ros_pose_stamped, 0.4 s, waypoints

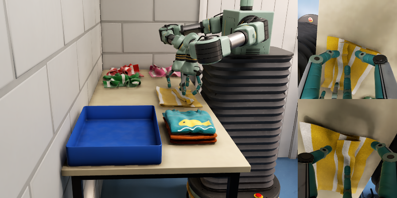R 351 -28 42, 3 1 -100, -94 33 -3, 91, tips 0 -52 147, 63 36 147, -31 18 147. L 338 179 75, 7 1 -100, 67 74 5, 46, tips 0 31 147, 27 -15 147, -27 -16 147. Base. Camera 600 1597 506, -5 -95 -31, -100 5 1
right_pose: {position: {x: 0.3507, y: -0.0280, z: 0.0420}, orientation: {x: -0.579, y: 0.815, z: -0.006, w: 0.017}}
right_gripper: {position: 0.0911}
right_thumb: {thumb_x: 0.0000, thumb_y: -0.0522, thumb_z: 0.1466}
right_index: {index_x: 0.0630, index_y: 0.0361, index_z: 0.1467}
right_middle: {middle_x: -0.0310, middle_y: 0.0180, middle_z: 0.1467}
left_pose: {position: {x: 0.3380, y: 0.1790, z: 0.0749}, orientation: {x: 0.361, y: 0.932, z: 0.016, w: 0.029}}
left_gripper: {position: 0.0457}
left_thumb: {thumb_x: 0.0000, thumb_y: 0.0306, thumb_z: 0.1467}
left_index: {index_x: 0.0268, index_y: -0.0154, index_z: 0.1468}
left_middle: {middle_x: -0.0270, middle_y: -0.0155, middle_z: 0.1467}
base: {forward: 0.0000, left: 0.0000, turn_left: 0.000}

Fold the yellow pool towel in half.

right_pose: {position: {x: 0.3529, y: -0.0308, z: 0.0337}, orientation: {x: -0.554, y: 0.832, z: -0.006, w: 0.016}}
right_gripper: {position: 0.0910}
right_index: {index_x: 0.0632, index_y: 0.0361, index_z: 0.1467}
right_middle: {middle_x: -0.0313, middle_y: 0.0182, middle_z: 0.1470}
left_pose: {position: {x: 0.3381, y: 0.1792, z: 0.0749}, orientation: {x: 0.361, y: 0.932, z: 0.016, w: 0.029}}
left_gripper: {position: 0.0455}
left_index: {index_x: 0.0273, index_y: -0.0156, index_z: 0.1467}
left_middle: {middle_x: -0.0270, middle_y: -0.0156, middle_z: 0.1467}
